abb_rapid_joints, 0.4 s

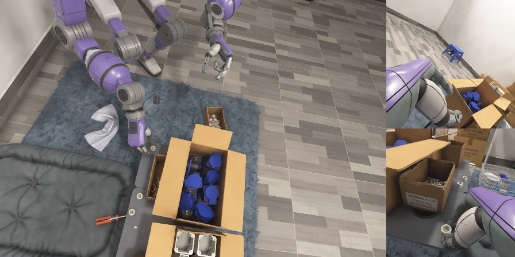R joints 36 13 -8 99 -19 -49 80, 554 -235 254, 34 25 -91, 65 -76 3, 6, tips 15 32 124, 16 61 126, 6 44 68, -10 41 60. L joints 60 53 -62 131 -33 -43 151, 517 40 479, 38 -85 -37, -91 -41 -1, 20, tips 15 -22 124, 16 -71 125, 6 -44 74, -10 -40 66. Torso joints 9. Camera 795 -353 970, -27 38 -89, 61 78 15
T_ROB_R: MoveAbsJ [36.0,12.5,-8.1,99.1,-18.9,-49.1,79.8], vmax, fine, tool0;
T_ROB_R: g_MoveTo 6.0;
T_ROB_R: Set_thumb [15.3,31.6,124.3];
T_ROB_R: Set_index [15.6,61.4,125.6];
T_ROB_R: Set_middle [6.4,43.8,68.4];
T_ROB_R: Set_ring [-10.0,41.0,60.5];
T_ROB_L: MoveAbsJ [60.4,52.8,-61.6,131.1,-33.4,-42.8,151.3], vmax, fine, tool0;
T_ROB_L: g_MoveTo 20.3;
T_ROB_L: Set_thumb [15.3,-22.0,124.3];
T_ROB_L: Set_index [15.5,-70.8,125.3];
T_ROB_L: Set_middle [6.4,-43.7,74.4];
T_ROB_L: Set_ring [-9.5,-40.4,66.1];
Set_torso [8.6];

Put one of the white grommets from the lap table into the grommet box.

T_ROB_R: MoveAbsJ [35.5,13.1,-7.9,101.4,-18.1,-50.6,79.2], vmax, fine, tool0;
T_ROB_R: g_MoveTo 11.2;
T_ROB_R: Set_thumb [15.2,27.5,124.1];
T_ROB_R: Set_index [15.6,64.1,125.9];
T_ROB_R: Set_middle [6.3,43.7,68.7];
T_ROB_R: Set_ring [-10.0,41.1,61.4];
T_ROB_L: MoveAbsJ [68.4,37.5,-71.8,124.4,-24.0,-58.1,131.8], vmax, fine, tool0;
T_ROB_L: g_MoveTo 19.8;
T_ROB_L: Set_thumb [15.2,-21.6,124.4];
T_ROB_L: Set_index [15.6,-70.9,124.8];
T_ROB_L: Set_middle [5.6,-43.8,74.6];
T_ROB_L: Set_ring [-9.5,-40.4,66.0];
